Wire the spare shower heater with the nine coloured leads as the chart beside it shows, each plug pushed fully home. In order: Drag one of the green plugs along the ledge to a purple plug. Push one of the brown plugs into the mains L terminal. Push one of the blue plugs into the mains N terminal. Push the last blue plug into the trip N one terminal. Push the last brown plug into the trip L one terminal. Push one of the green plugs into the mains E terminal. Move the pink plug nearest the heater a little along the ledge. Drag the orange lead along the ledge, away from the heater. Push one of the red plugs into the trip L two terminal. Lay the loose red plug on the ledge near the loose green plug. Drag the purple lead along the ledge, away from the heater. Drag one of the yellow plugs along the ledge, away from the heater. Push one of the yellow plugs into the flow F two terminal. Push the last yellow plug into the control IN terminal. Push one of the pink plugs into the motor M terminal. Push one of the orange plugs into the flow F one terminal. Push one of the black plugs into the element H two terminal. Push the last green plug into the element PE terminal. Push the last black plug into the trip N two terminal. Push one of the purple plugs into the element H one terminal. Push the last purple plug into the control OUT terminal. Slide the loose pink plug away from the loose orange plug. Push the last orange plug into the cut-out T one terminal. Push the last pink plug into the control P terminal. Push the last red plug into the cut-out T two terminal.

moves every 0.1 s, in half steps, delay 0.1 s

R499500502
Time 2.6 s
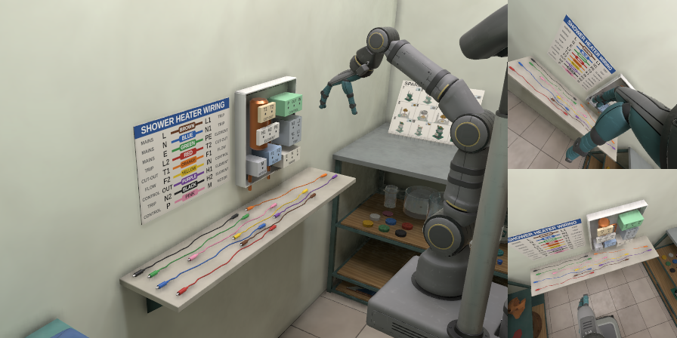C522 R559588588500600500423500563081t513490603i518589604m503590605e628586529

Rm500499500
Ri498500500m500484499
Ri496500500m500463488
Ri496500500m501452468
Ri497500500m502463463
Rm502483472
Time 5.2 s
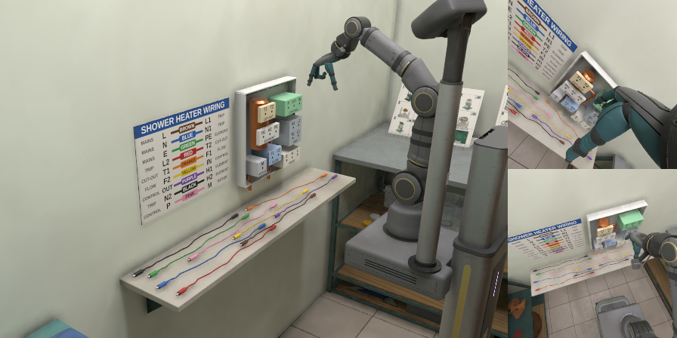C522 R557589661500600500423500563061t513489603i513589604m505537562e626586602

hold
hold
hold
hold
R499496502
R499484502e500484500
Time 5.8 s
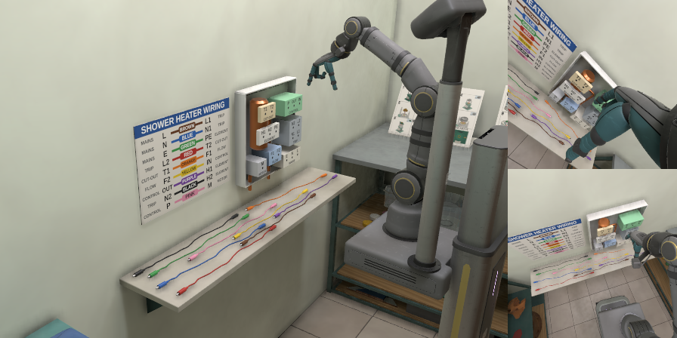C522 R557588661500600500423500563061t513489603i513589604m505537562e626586602

R499466502e500466500
R499446502e499450502
R501432503e495442506
R501430503e496442504
R499436502e496442503
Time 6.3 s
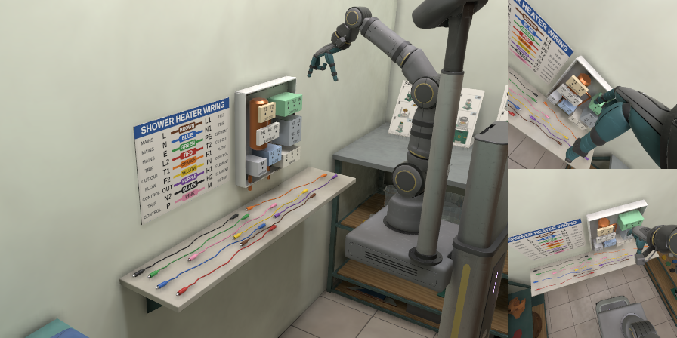C522 R557579661500600500423500563061t513489603i513589604m505537562e625577603

R499442502e500442500
R499446502e501442498
R499454502e505442494
Re505458494
hold
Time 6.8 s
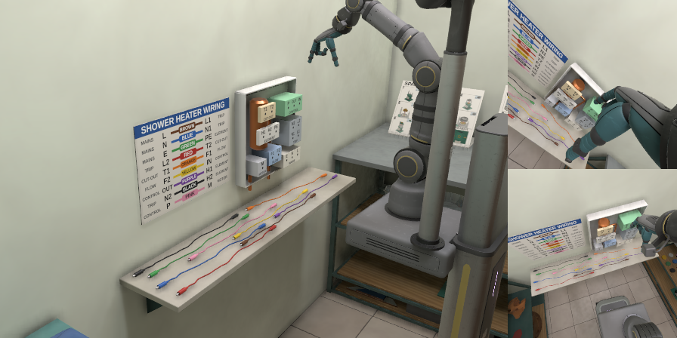C522 R557569660500600500423500563061t513489603i513589604m505537562e626566602

hold
hold
R501498503
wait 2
R483520503501500498500t500505501i500496501
R466544501503500495500t500509500i499491499
R443572498504500488500t500511496i500488495
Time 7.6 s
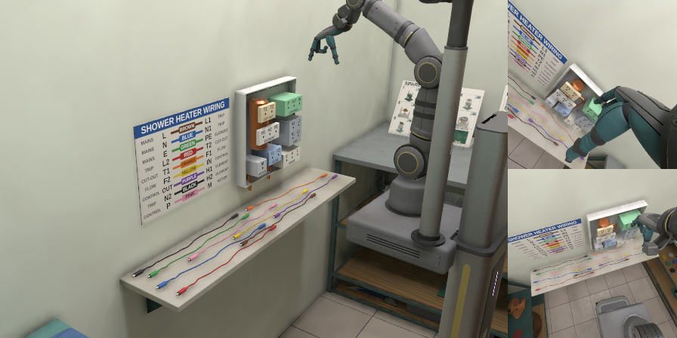C522 R556569661500600500423500563057t513492604i513586605m505537562e626565602

R428590498505500485500t500513489i500486487
R417602497506500483500t500512487i500489488
R411610494509500482500t500511490i500490492
R412614492511500483500t501511495i501490497
R413618490511498483500t501510498i501490499
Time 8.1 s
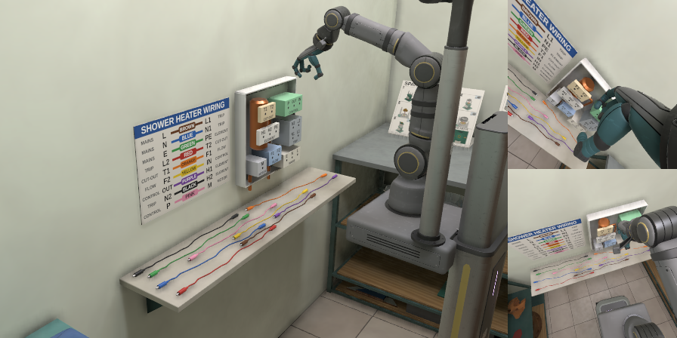C522 R542588660511599504423506564028t513511592i513566592m505537562e621565605

R417620488512498484500t501505499i501495500
R420622490512496484500t500502500i501495500
R423624489512496486500
R428626489513496487500i500498500
R430628488513494487500t500503500
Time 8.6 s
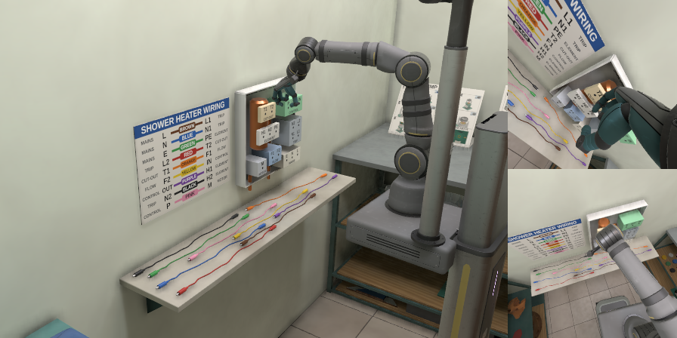C522 R526611658523597512423510563017t514518591i515557591m505537562e610566611

R434630490515494487500t501504500
R436630490514494489500t500502499i500498499
R437632491516494490500t500506498i501493498m500500498
R438634494515494492500t500501500i500499500m499500500
R442634496517494493500i500502501m500500501
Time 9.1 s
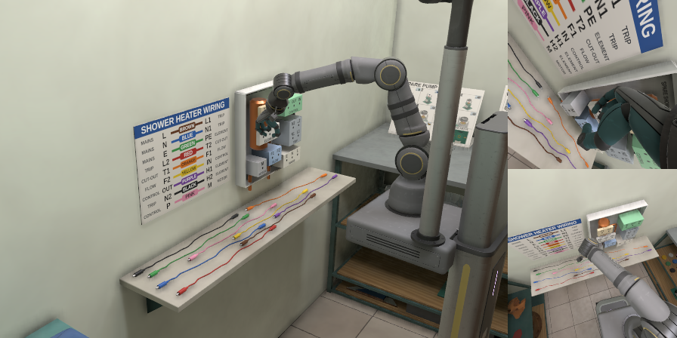C522 R514637656530593522422511562010t514523590i515553590m505537561e595572617

R445636499517494493500m500500501
R448636501519494494500
R450636502519494494500
R454636504520494496500
R458636504519494498500
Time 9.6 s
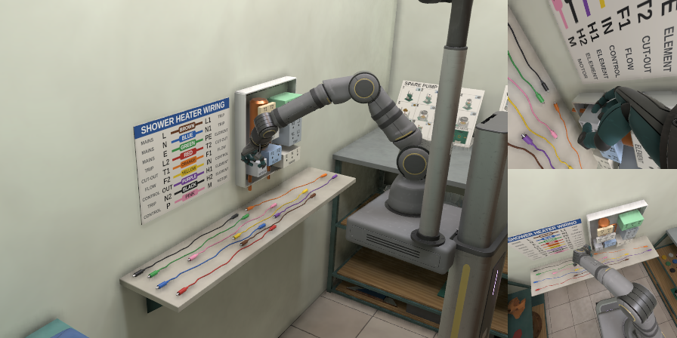C522 R503663656534588534420508560012t514522591i515557592m505537562e577585618

R462634506519494498500
R470626507518494500500
R476614508516494499500
R486594511513496502500
R493574510508496502500
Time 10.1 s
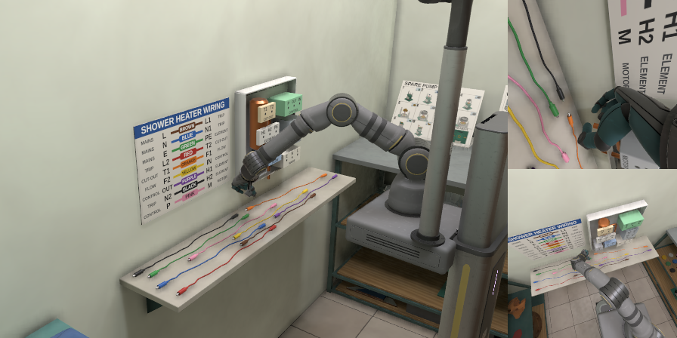C522 R496688657534582545418502557012t514522591i515557592m505537562e565602615

R498548508
R501524507504498502500
hold
hold
R502500501500500500500
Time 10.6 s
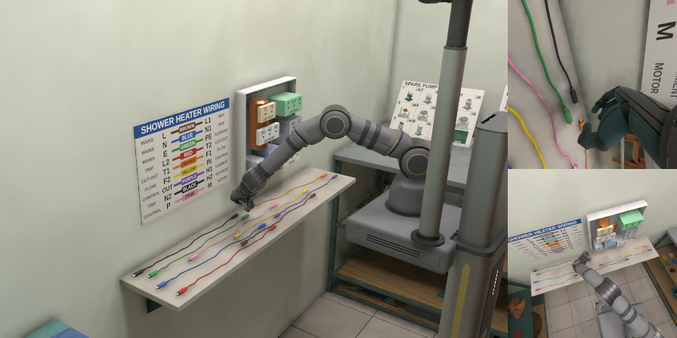C522 R495696659533581549417500556012t514522591i515557592m505537562e562606615

hold
R501500498
R494508490
R486520479
R477534466500502500500
R474542463
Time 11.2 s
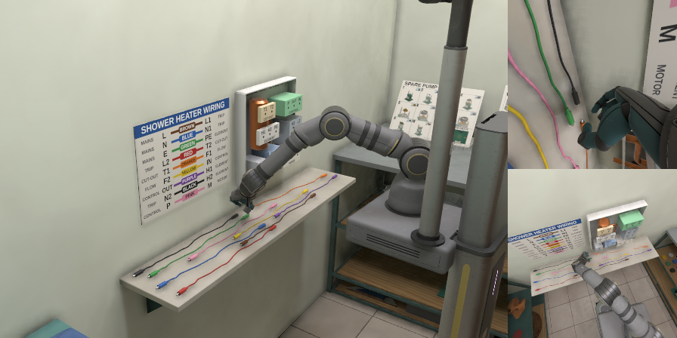C522 R494698657533581549417500556012t514522591i515557592m505537562e561609614

R486540479
R502530501
R514518521
R520512528
R520506528
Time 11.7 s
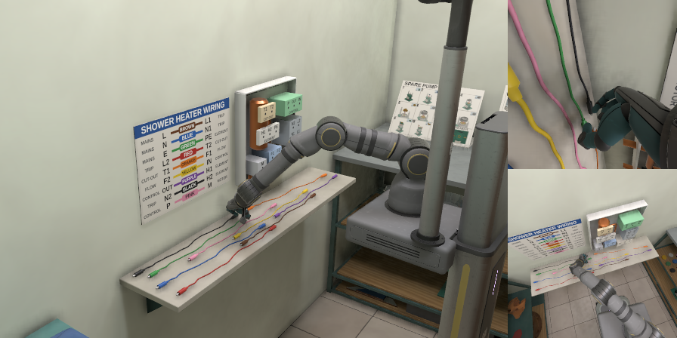C522 R493704655534581548418500557012t514522591i515557592m505537562e560614613

R516506521
hold
R506500510
hold
hold
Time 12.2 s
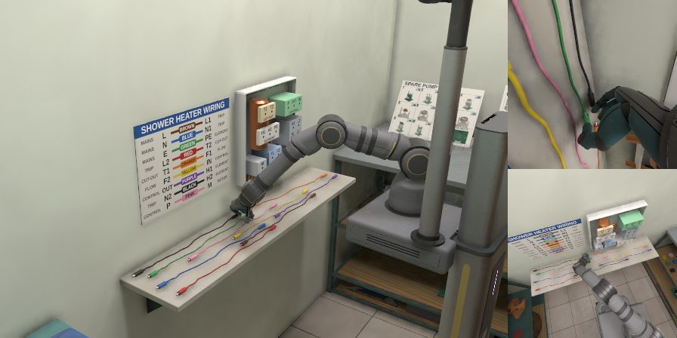C522 R495705658533581548418500557012t514522591i515557592m505537562e560613614

hold
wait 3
Re501500507
R501498503
hold
hold
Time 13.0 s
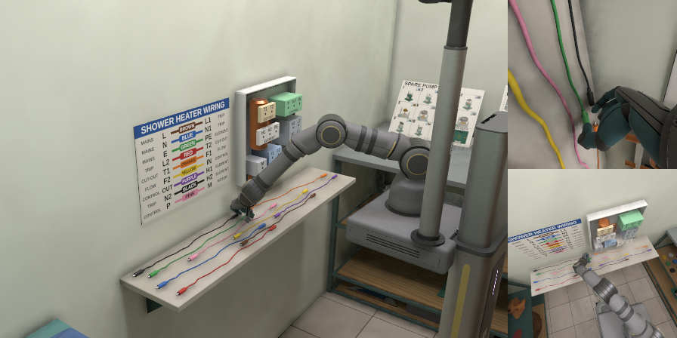C522 R495705658534581548418500557012t514522591i515557592m505537562e560613615

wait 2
R502500501
R502502501
R502504501
R502506501
R502508501
R502508501
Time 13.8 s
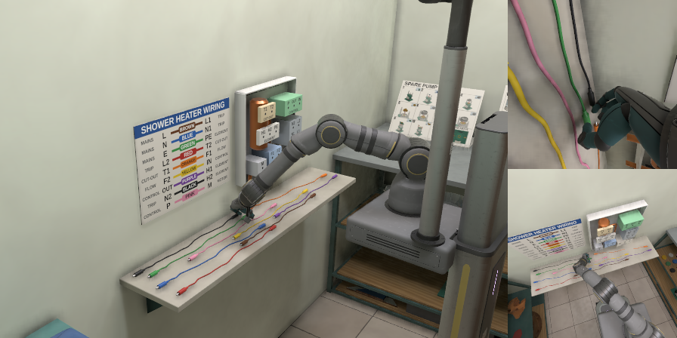C522 R495706658534581548418500557012t514522591i515557592m505537562e560613615

R502508501
R502510501
R501498503
hold
hold
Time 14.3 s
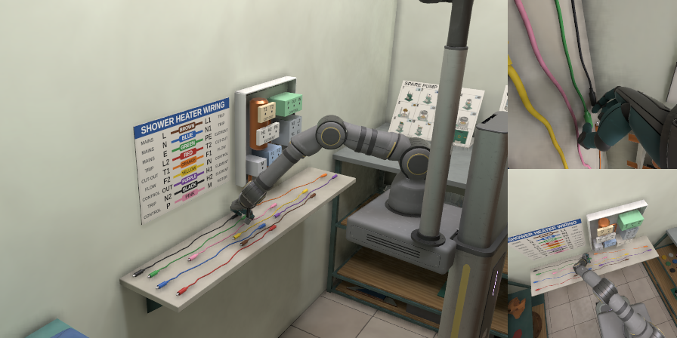C522 R495706658533581549418499557013t514522591i514557591m505537562e560613615

hold
R502500501
hold
hold
R502502501498502499500i499500500
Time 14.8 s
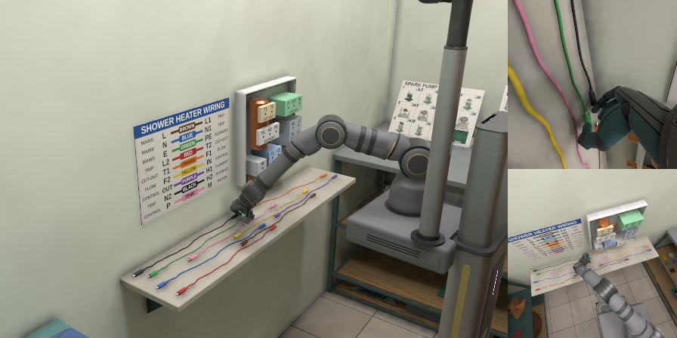C522 R495706658533581548418500557013t514522591i515557592m505537562e560613615

hold
R501504503
Ri500499500
hold
hold
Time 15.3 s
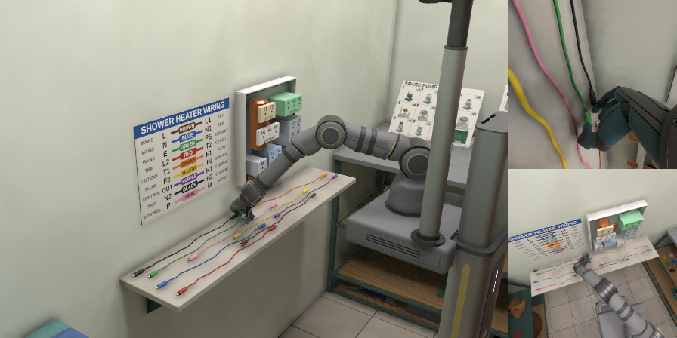C522 R495706658534581548418500558012t514522591i514557592m505537562e560614615

R502502501
Rt500503500i500497500
Rt501505500i501495500
hold
Ri500495500
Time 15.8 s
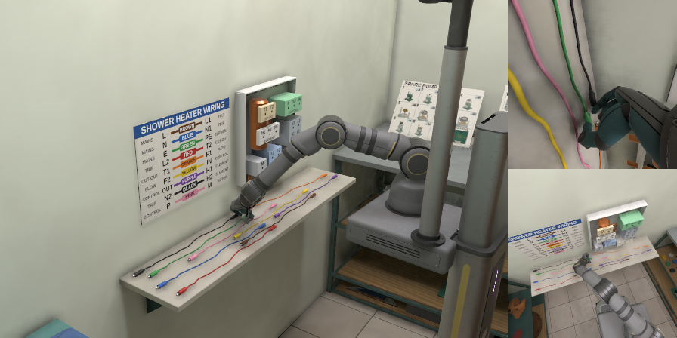C522 R495706658534581548418500558008t515525591i515553591m505537562e560614615

Ri501495500
Rt500502500
Ri501496501
Rt499503500i500496501
Rt500504500i500500501
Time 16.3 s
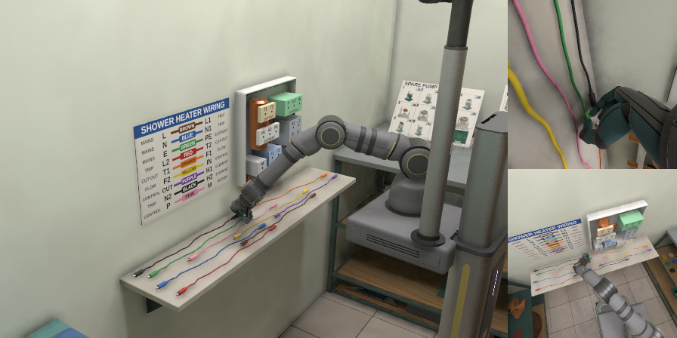C522 R495706658534581548418500558002t515528591i516547592m505537562e560614615

Rt500502498i500498498
Rt501506496i501493495m500500498
Rt502510493i503489492m500500497
Rt502512494i503488493
Rt502513494i503488493m500500497
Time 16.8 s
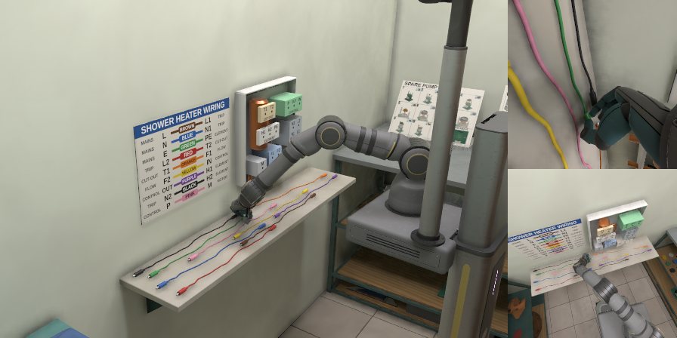C522 R495707658534581548418500558001t515528590i515547591m505537560e560614615

Rm500500497
hold
Rm500500497
hold
hold
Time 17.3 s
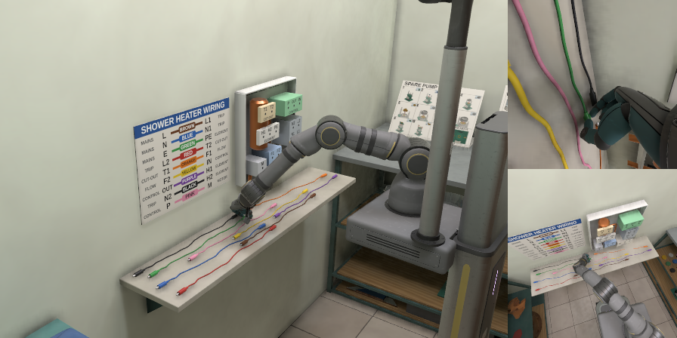C522 R495707658534581548418500558001t515528591i515547592m505537556e560614615

Rm500500498
R501498503
R503488504503500499500
R505474507504498497500m500501499
R511466514508492493500t501509495i502491494m500501499
R521466526515486487500t500506497i501494497m500501499
R532472538523480480500
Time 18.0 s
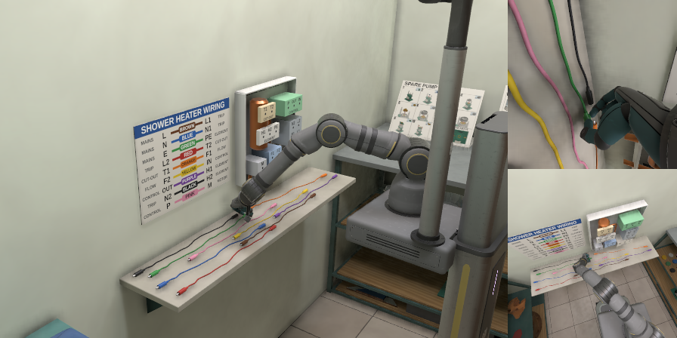C522 R496703659535579550417501556001t515528591i515547592m505538553e561611615

R544476551529476474500
R560480563529474469500t501506497
R576484576525474468500
R590488585519478467500
R601492590512482468500
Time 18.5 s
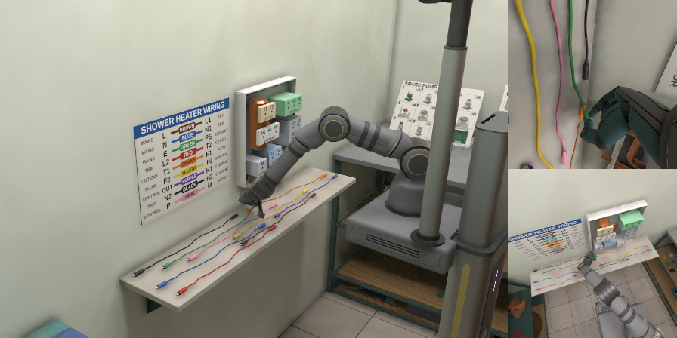C522 R506699671538562569410508542002t515528591i515547592m505538553e563605614

R606496593502490474500
R609498594493498479500
R609500596481508488500
R607500595473516496500
R601500594468524506500
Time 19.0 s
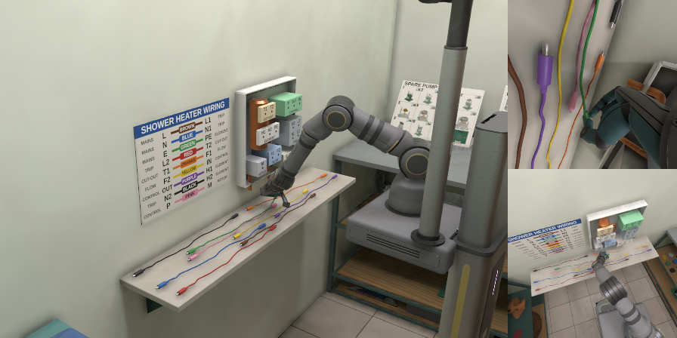C522 R527698689544557569410522538000t515529590i516545592m505538553e568599622

R593500591463528515500t500505498i501496498
R589500586464530522500t500505498i501495498
R573498574471526523500t499502502i500500502m500499510
R546498547t499503502
R522498524491508509500
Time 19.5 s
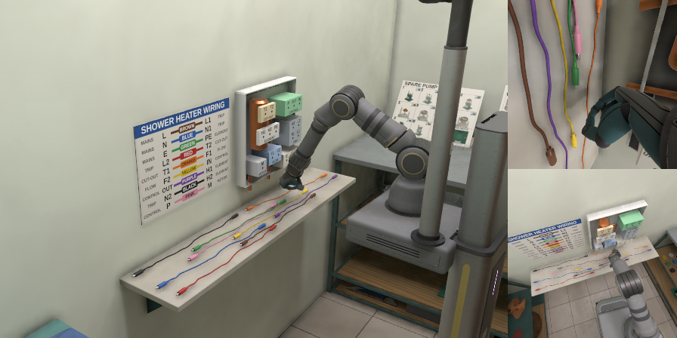C522 R544699705547575546416523549000t515533590i517542591m505537557e576595634

Rt500502498i500497498
Rt501502498m500500498
R502500501
Rm500500497
Rm500500497
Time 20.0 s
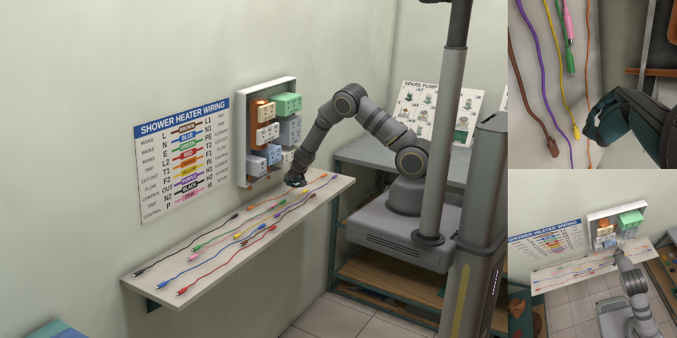C522 R546699706546578544416522550000t515534590i516542591m505537560e576594634

hold
R504498497i500498499
R513492482500502500500t500497500i500503500m500500501
R518486464502506501500t500491501i499511500m500500502
R511482443504510506500t499488501i498514500
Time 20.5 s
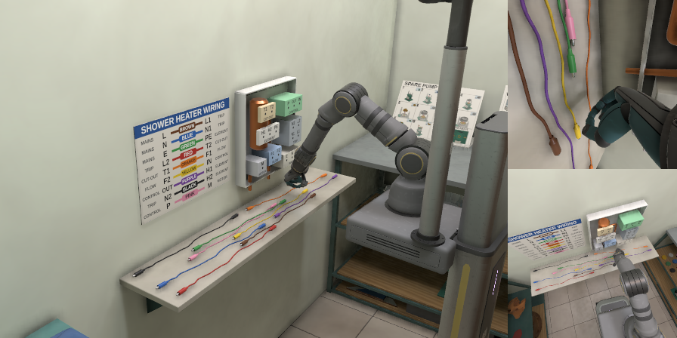C522 R547698704546577543416522551000t515531590i516546591m506537559e577593633

R493480429505512512500m500500502
R463480426509510518500t500495499m500500503
R438480431512508521500t500499499
R426484443514504522500
R427490457512502521500
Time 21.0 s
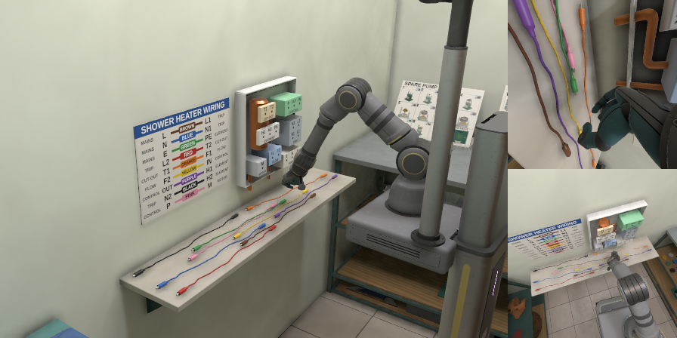C522 R540694691540580545418509557012t514522590i514557592m506537562e577588626

R444504477507498517500
R463514493505498513500
R481514502
hold
hold
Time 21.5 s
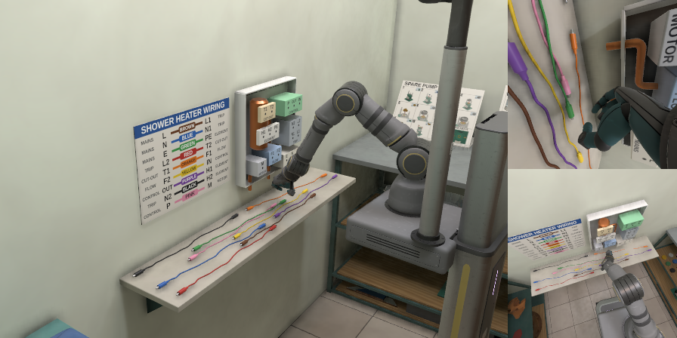C522 R532696689533581548417500556012t514522590i514557592m506537562e574591625

hold
hold
R495518502500504500500
R488536501500508500500
R484546501500510500500
R487546503500508500500
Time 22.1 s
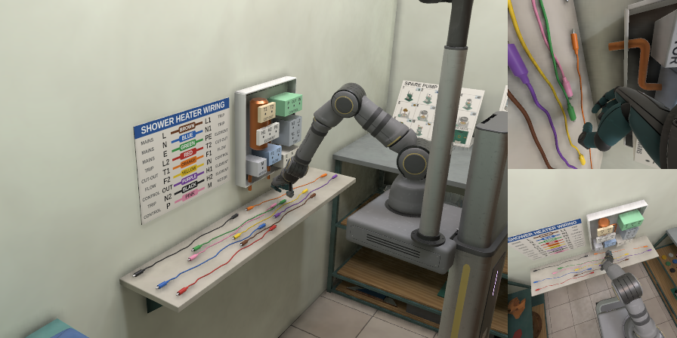C522 R531699689534581548419500558012t514522590i514557592m506537562e572595626

R496540504500506500500
R502534505
R504524506
R503516504
hold
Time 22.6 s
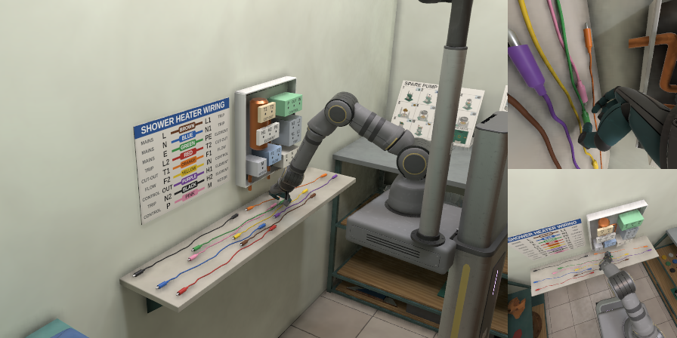C522 R530706689536581547421500561012t514522590i514557592m506537562e569600627

hold
hold
hold
Rt501505500i501495500
hold
Ri501495500
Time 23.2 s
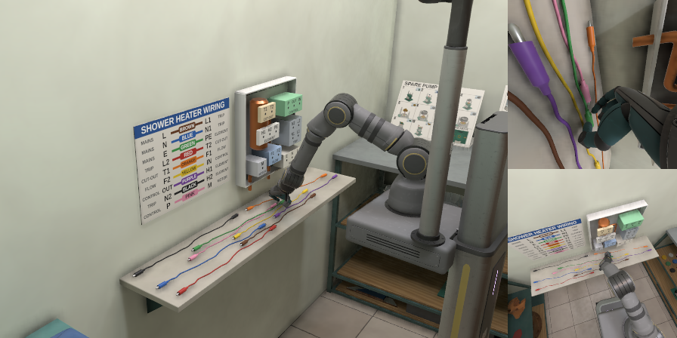C522 R530707689536581547421500561007t515525590i515554592m506537562e569601628

Rt500502500i500495500
Ri500495500
Rt500501500i501495500
Rt500502500i501495500
Rt500503500i500501500
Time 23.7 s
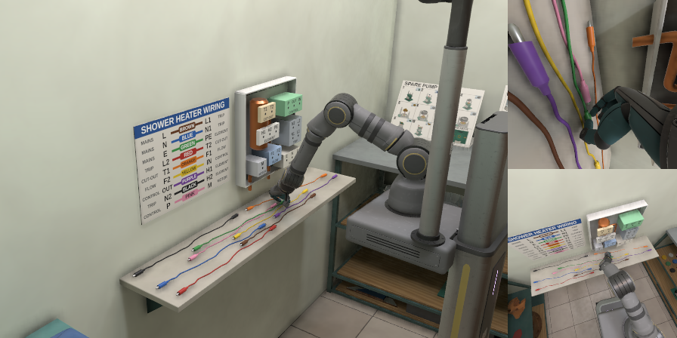C522 R530707689536581547421500561002t515528590i516547592m506537562e569601628

Rt500499500i500499500
Rt501504498i501495497m500500499
Rt501508495i502490494m500500497
Rt501512494i502488493
Rm500500497
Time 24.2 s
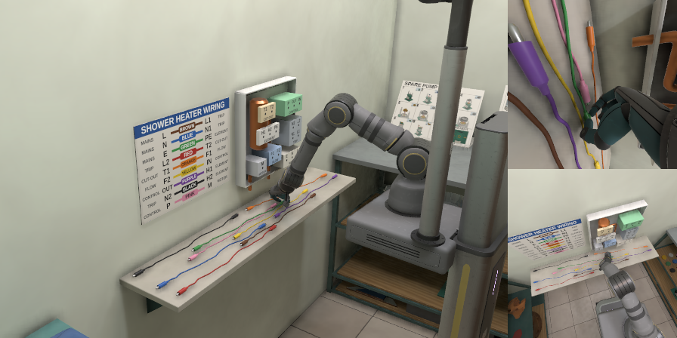C522 R530706689536581547421500561001t515528590i517547592m506537560e569600628

Rt501512494i501487492m500500497
Rt501509496i501490494
Rt501507496i501492495m500500497
hold
Rm500500497
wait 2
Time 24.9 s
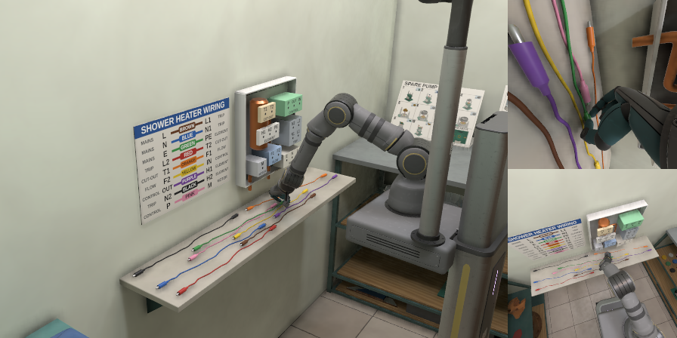C522 R530707689536581547421500561001t514528590i515547592m506537554e569600628

Rm500501498
R501494503
R501480503501500498500
R503468508506498496500
R505462516517496493500
R514464534524494487500
R530472557532494480500
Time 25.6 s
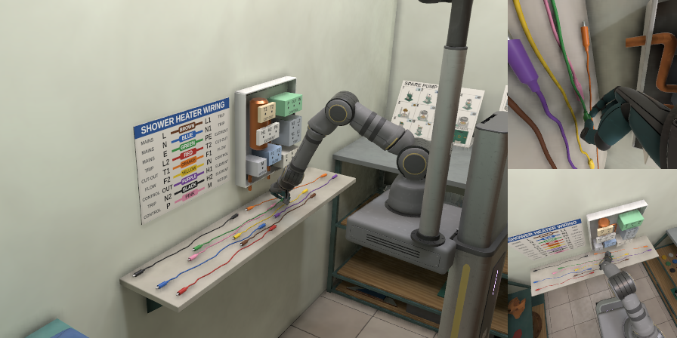C522 R531702691537578551420499560002t514528590i515547592m506538553e569598626

R548480579529496477500
R564488596521498475500
R576494604512502477500t502508496e502520532
R584500611501506480500e510518543
R585502613495508484500t501508496e515518550
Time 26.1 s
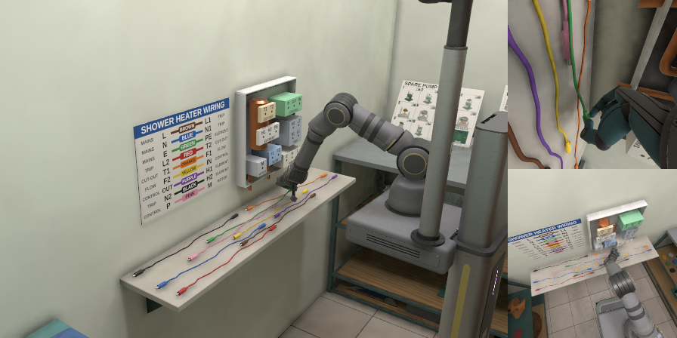C522 R541698707547563562419502559002t515528590i515546592m506538553e569602630

R584502615487508489500e523518558
R579500620485508495500
R573496623481508502500t500503499i500497499
R567490622480508508500t499499503i499501503m500499510
R557486602483504512500t499502502i499500502
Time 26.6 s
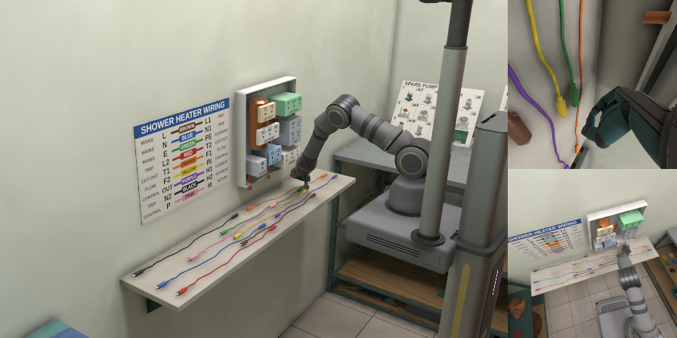C522 R557699730554565553423512563000t515533588i516542589m506538553e575606643

R535488564490502511500t500503502i500500502
Rt500505500
Rt501503498i501496498m499500500
Rt500502498m500500497
Ri500496498
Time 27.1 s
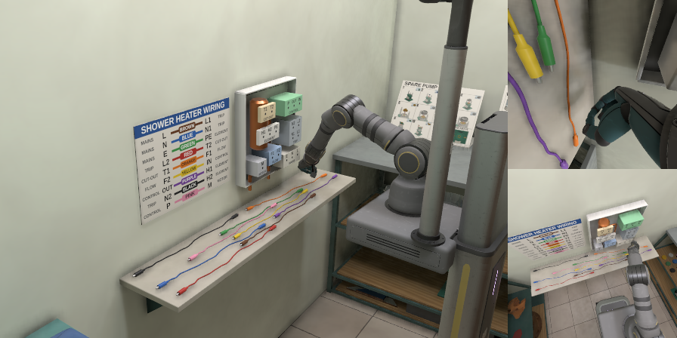C522 R563697740551571549423512563000t515534590i516543592m505537561e578607647

R504500502499500502500i500498499m500500498
R515498510493504505500t500498500i499503500m500500501
R524496514488504512500t500492501i499510500e522492518
R528494512479502521500t500489501i498514500m500500502e535482524
R523492494474496525500t500490501e531472513
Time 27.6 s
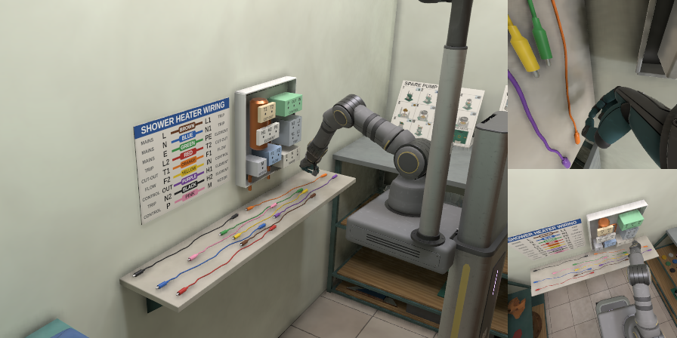C522 R565697742548576544424512564003t514527591i515550592m506537561e581606649

R512486472476492526500t500494500m500500501e506470487
R498478454482486522500t500498499
R487474440488486521500
R474484422496488516500
R458498404505496513500
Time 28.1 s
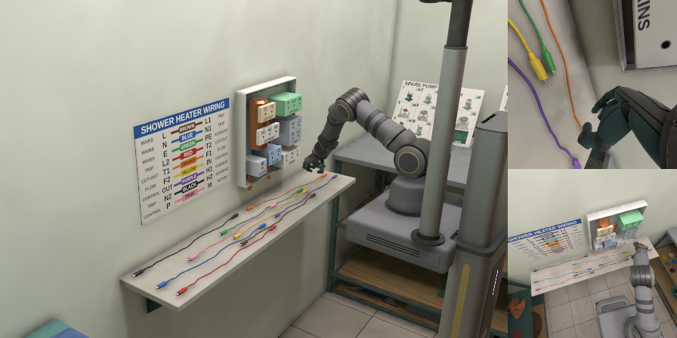C522 R565695733533587537418507557012t514522590i514557592m506537562e580599644

R441502402515504505500
R434498412521512499500
R441500435521514495500
R453508459519514494500
R470514479512510495500
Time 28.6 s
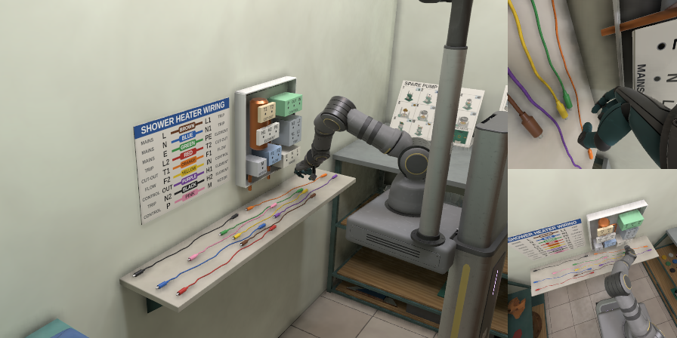C522 R554695717535583544421501561012t514522590i514557592m506537562e565605622

hold
hold
hold
R500500500
hold
hold
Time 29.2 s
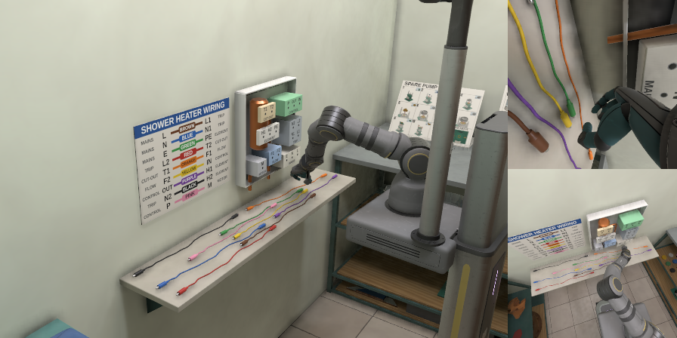C522 R552697716537581545422500563012t514522590i514557592m506537562e562608619

hold
R490508493500502500500
R476518486
R461530476
R452538472500502500500
R458544477500502500500
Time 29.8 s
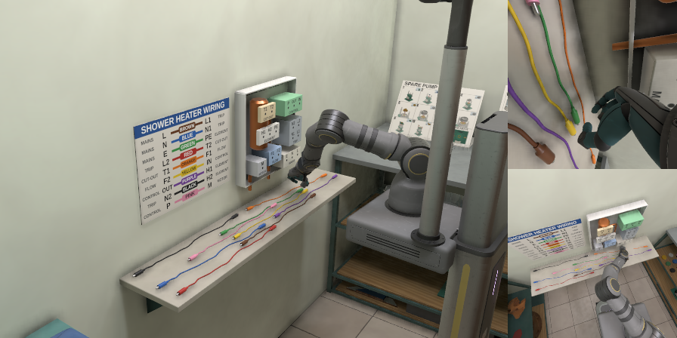C522 R547700713537581545423500564012t514522590i514557592m506537562e560612616

R473544487
R494536504
R510524516
R519512525
R524504528
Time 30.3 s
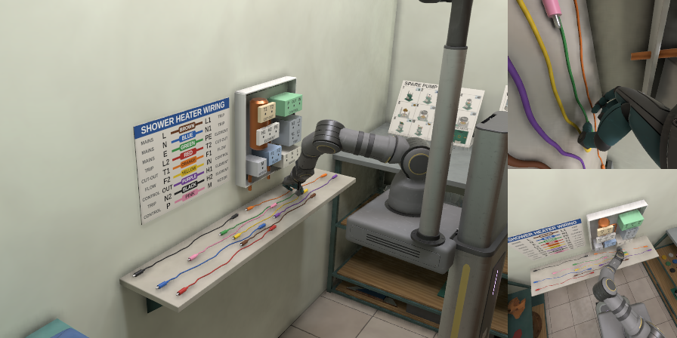C522 R545707713538581545424500564012t514522590i514557592m506537562e559618617

R523500525
R520500523
R513502515
R506504510
R503504504
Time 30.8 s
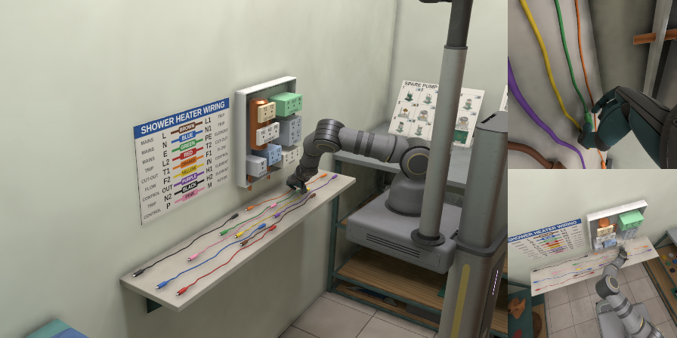C522 R548707717538581545424500564012t514522590i514557592m506537562e560619620

hold
hold
hold
Ri500499500
Rt501505500i501495500
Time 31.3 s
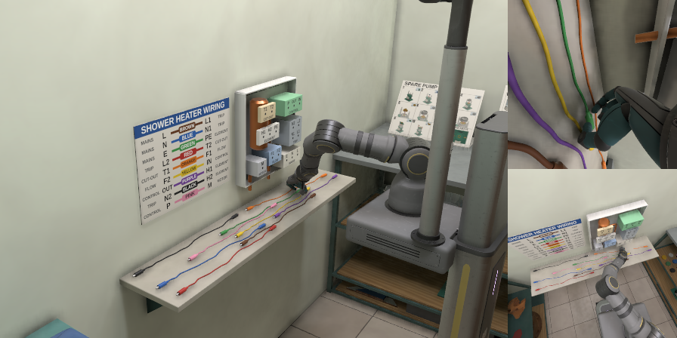C522 R548707717538581545424500564012t514522590i514557592m506537562e560619620

hold
Rt500504500i500495500
Rt500502500i501495500
Ri501495500
Rt500502500i501495500
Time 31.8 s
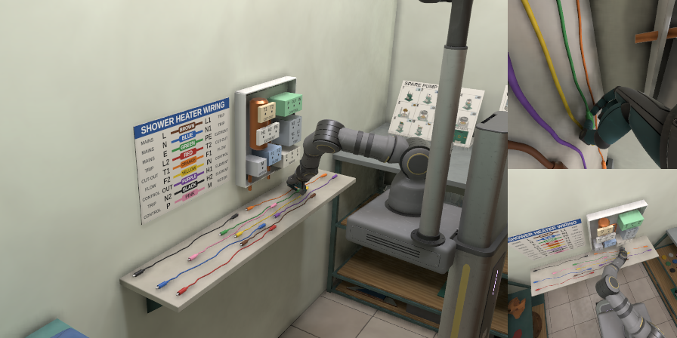C522 R548707717538581545424500564004t515527590i516549592m506537562e560619620

Rt500502500i500499500
Rt500502499i500496498
Rt501507496i502491495m500500498
Rt501512494i502487492m500500497
Ri502487492
